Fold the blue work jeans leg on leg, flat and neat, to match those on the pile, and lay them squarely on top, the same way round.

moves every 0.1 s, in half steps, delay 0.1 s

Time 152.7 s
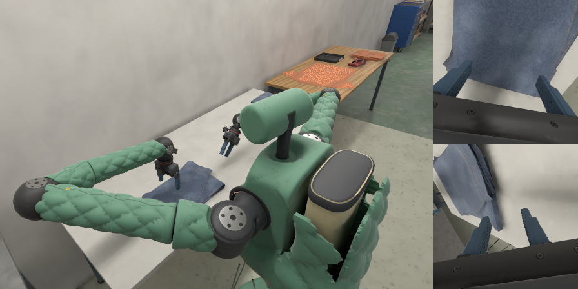C534 R497718546453570446547571552048e647650578 L432711481498600499582501442103e369625378

R471512480491502509497 L493514481502512496500
R475512480491500507500 L495514484500512498500
R479510483493500508500 L495514486500510498500
R489506491 L497506492
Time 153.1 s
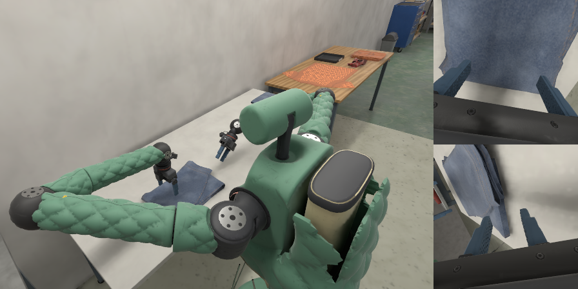C534 R491722542449563442542578547045e641651581 L430714478500600499576500435103e368629373

R496500496498500502500 L498500494502502500500
hold
hold
hold
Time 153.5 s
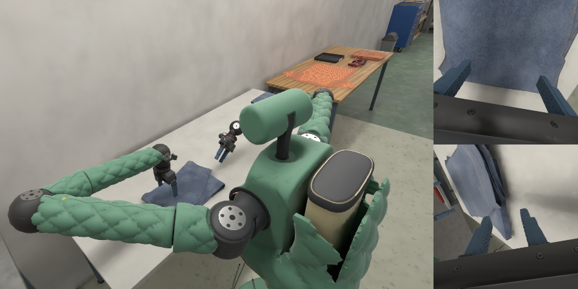C534 R490722542447561441541579546045e640652582 L430715477500600500575500434103e368630371

hold
R489508491498500502500 L500504498
R479518485496500506500 L500510498
R475524482494500506500 L500514498
R477520482494500506500 L500514498
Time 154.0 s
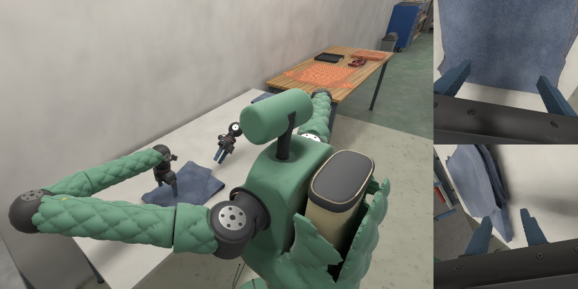C534 R488724540446559440540581544045e637653583 L430716477500600500575500434103e368631371

R477516480494500506500 L500516498500500500500
R479512481494500506500 L500518496
R479508481496500506500 L502520496
R479506479496500506500e473522510 L502520496
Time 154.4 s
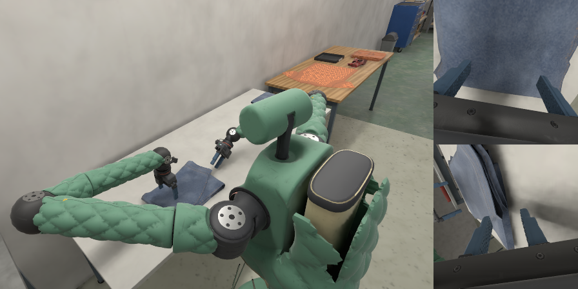C534 R483729537444554437536584540045e631656585 L430720477500600500575500434103e368633372

R480502477e473522510 L500520498e499508512
R478500474498500502500e473522510 L500520498
R480498475e471522508 L500518498
R482500477 L500520498
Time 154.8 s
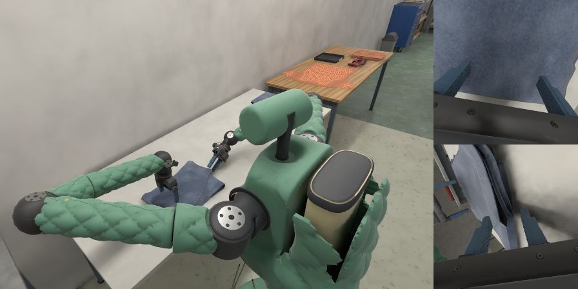C534 R478730532443551436534586538045e627659587 L430725477500600500575500434103e367635374

R485498481500500502500 L500518498
R489494487500500502497 L500516496
R495490492 L500512496
R498484494 L500510498
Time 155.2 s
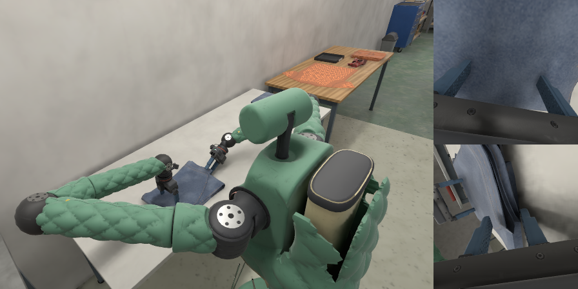C534 R475730529443550435533586538045e624661588 L430730477500600500575500434103e367637375

R498482494
R496484494500500500496
R495486492
R493488489500500500496
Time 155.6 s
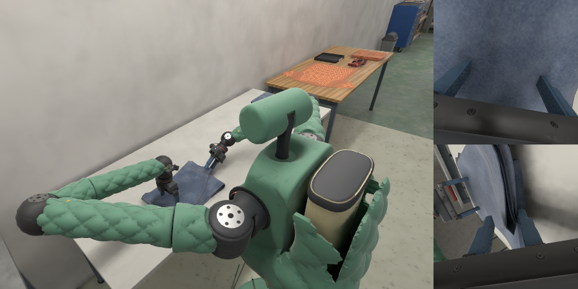C534 R474727528443550435533587537038e623660588 L430731477500600500575500434103e367638375

R493490487
R493492487
R495494492
hold
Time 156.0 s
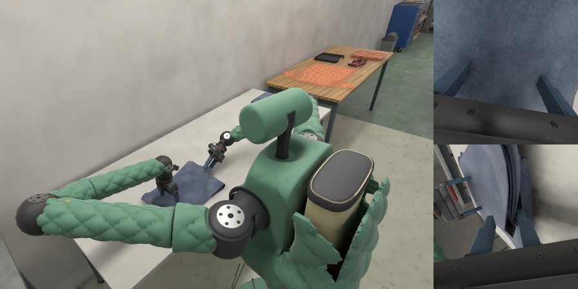C534 R473726526443550435533587537034e622660589 L430731477500600500575500434103e367638375

hold
hold
R500500496500500500494
R500504498
R502506498
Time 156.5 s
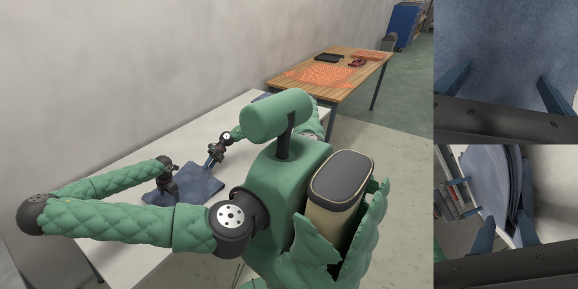C534 R472726526443550435533587537034e621660589 L430731477500600500575500434103e367638375

R502504498
R502504500500500500494
R502504500
R502504500500500500494
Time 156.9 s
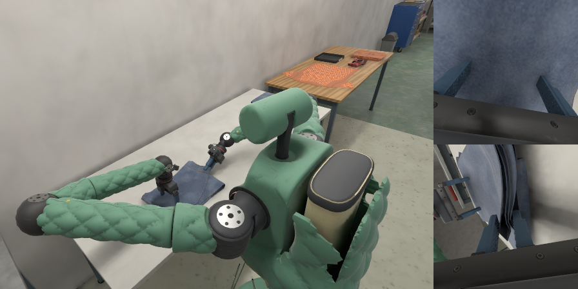C534 R473728526443550435533587537022e621661589 L430731477500600500575500434103e367638375

R502502500
R502500500502500500494
hold
R500496496500500500497
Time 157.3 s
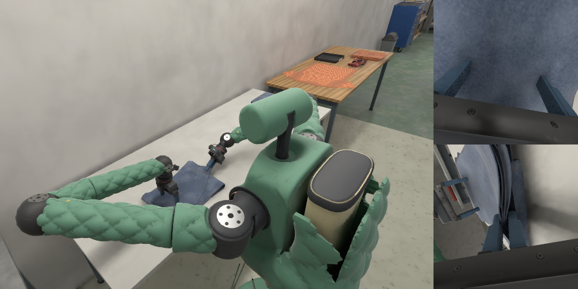C534 R473729527443550435533587538010e622661589 L430731477500600500575500434103e367638375

hold
R500498498500500500497
hold
hold
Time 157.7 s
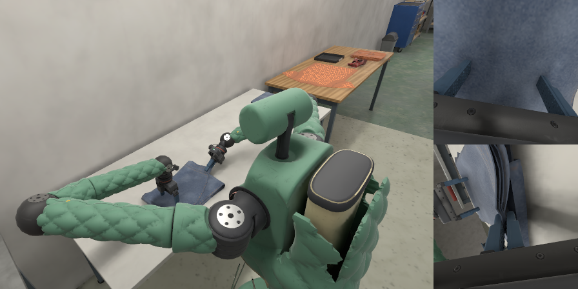C534 R473729527443550435533587537006e622661589 L430731477500600500575500434103e367638375

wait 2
R500496496500500500504 L500502498
L500508498
L500510496
L500512496
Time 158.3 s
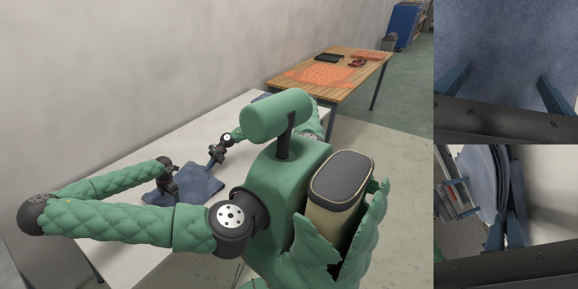C534 R473729527443550435533587537006e622661589 L430732477500600500575500434103e367638375

hold
hold
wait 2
L500504498
hold
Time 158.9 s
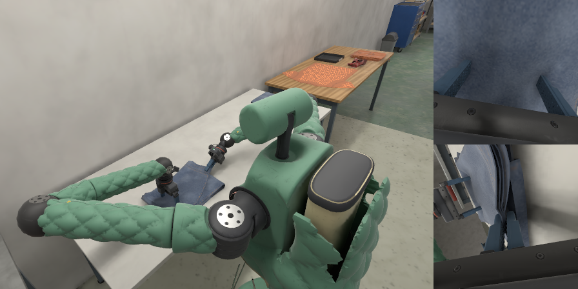C534 R473729527443550435533587537006e622661589 L430733477500600500575500434103e367639375

hold
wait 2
R502492498500502500500
R504488498
R506484496
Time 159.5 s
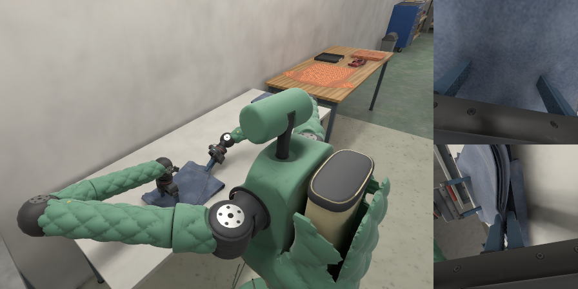C534 R473728527442550435533587537006e622661588 L430734477500600500575500434103e367639375

R508484497
R508486497500502500500 L500504498
R510490495
R513494491500504500500
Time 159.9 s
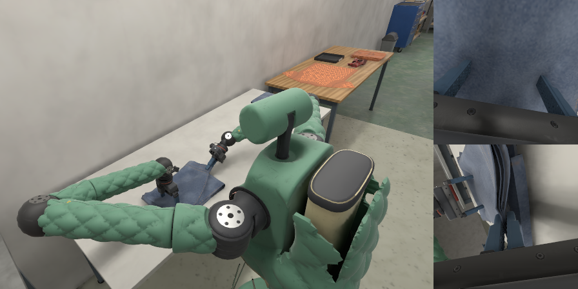C534 R475726526442550436534587537006e624660588 L430734477500600500575500434103e367639375

R513496489500506500500
R515496487500506500500
R515498487500506500500
R515500489
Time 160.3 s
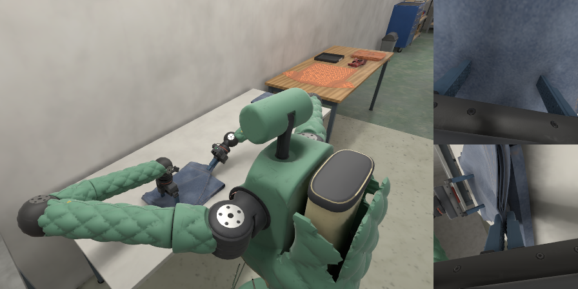C534 R477725524439550438535587535006e627660587 L430734477500600500575500434103e367639375

R513502489500504500500e498494500
R509506491e496498502
R507506492502502500500
R507506492
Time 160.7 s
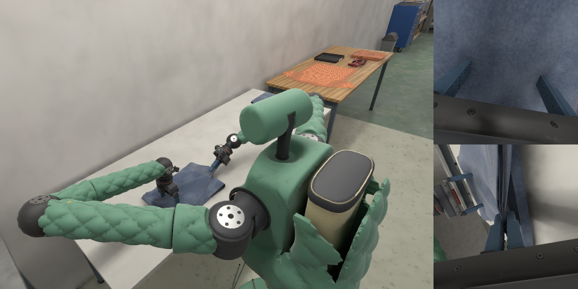C534 R479727523437549440536587534006e629659586 L430734477500600500575500433103e367640375

R504506494500502498500
R502504496
R502500496500500500500
hold
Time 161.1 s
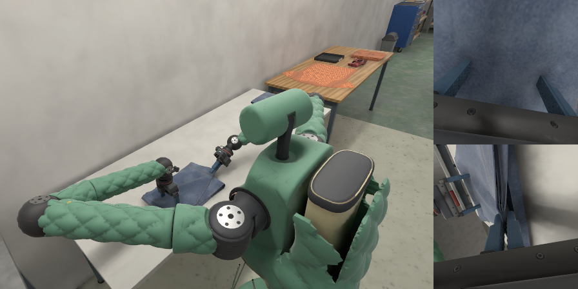C534 R480728522437550441537587534006e630659586 L430734477500600500575500433103e367640375

hold
R498494496500500500510
R497490492500500500512
R497490492
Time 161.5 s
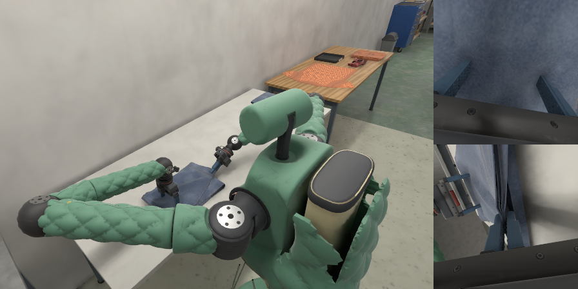C534 R480728522437550441536587534011e630659586 L430734477500600500575500433103e367640375

R496490494500500500508
hold
hold
R506496502
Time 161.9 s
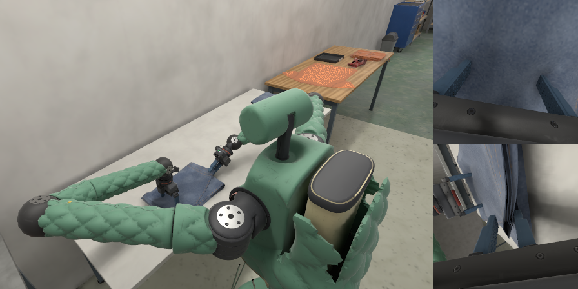C534 R479727521437550441536587534026e629659586 L430734477500600500575500433103e367640375

R511498509
R519498515502500500503
R523500520
R521500517
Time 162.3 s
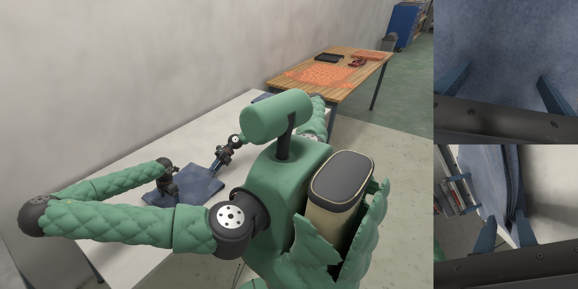C534 R481727523437550441536587534029e632659585 L430734477500600500575500433103e367640375

R515498513500500496500
R509490509507498492500
R506482506511498489500
R504474504513498487497e483470509
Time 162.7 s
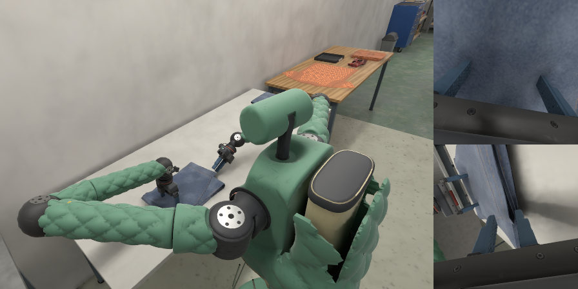C534 R485726527438552441538585536029e636658583 L430734477500600500575500433103e367640375

R502468502513498487500
R502468500513498487500
R500472500513498487500
R496480498515498485500
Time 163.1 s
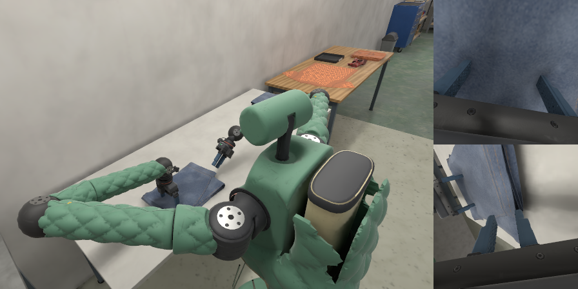C534 R486721528444563446546577544029e635652584 L430734477500600500575500433103e367640375

R490486493517498483500
R483488487519498483496
R475488484519496483494
R471488480517496483500
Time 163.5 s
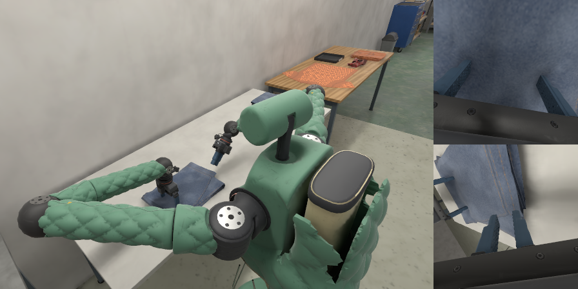C534 R484718527453575454553566553022e627647587 L430734477500600500575500433103e367640375

R467490478517498483500e404456521
R466490476517498483500e396452519
R464492473519496483496
R464494471519496483500
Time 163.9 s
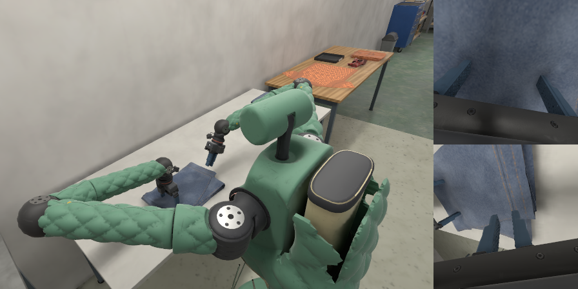C534 R477716523464586463559551562020e608637591 L430734477500600500575500433103e367640375

R466494474517496483500
R470494476517498483500 L502504498
R473496478517498483497e394458493
R473502478517498485500
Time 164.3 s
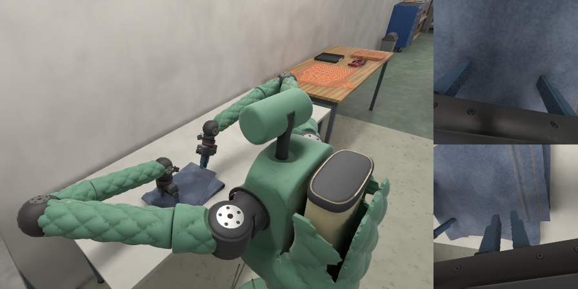C534 R469715518476594474563535569016e587629592 L430734477500600500575500433103e367640376

R475508478515500487500 L500502496
R475518478515500487500
R477522480515500485497
R481524483515500487500
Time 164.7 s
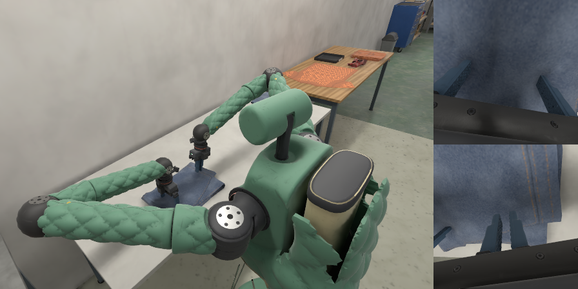C534 R464718514487598485565520573013e568621590 L430734477500600500575500433103e367640375

R485524485515500489500
R491524489513500489500e431492483 L502502498
R496522496511500491500
R500524498506500494500
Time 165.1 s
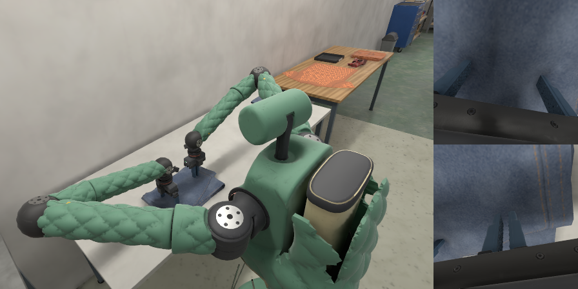C534 R460724511496600496567506574010e552619587 L430734477501600500575500433103e367640375

R502524498504500498500
R504526500502500498500
R502524500502500498500
R502514500502500498500
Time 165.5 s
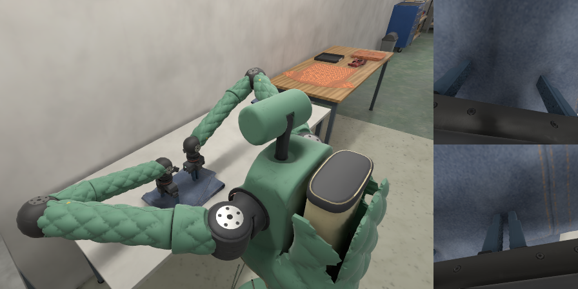C534 R460729511499600499567501575010e546620586 L430734477500600500575500433103e367640375

R502502498
R502496498500500500497
hold
R500498500500500500505
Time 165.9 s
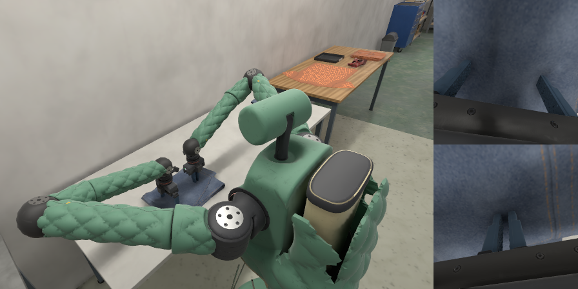C534 R460731511500600500567500575005e545621585 L430734477501600500575500433103e367640375

hold
R502498498
R502498498500500500497 L502504498
hold
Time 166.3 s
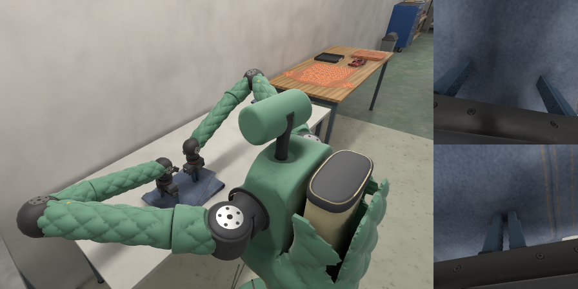C534 R460731511500600500567500575010e545621585 L430734477501600500575500433103e367640375

hold
R502498498500500500506
hold
R502502500
R502508500
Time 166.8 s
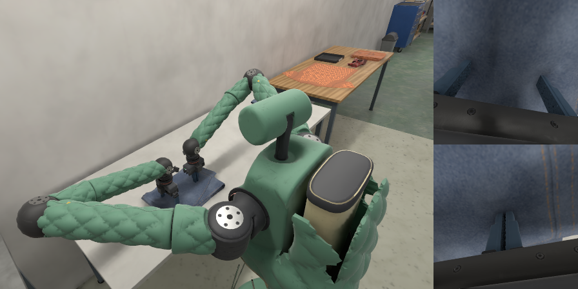C534 R460731511501600500567500575003e545621585 L430734477500600500575500433103e367640375

R502510498
R502510498
R500508500
hold
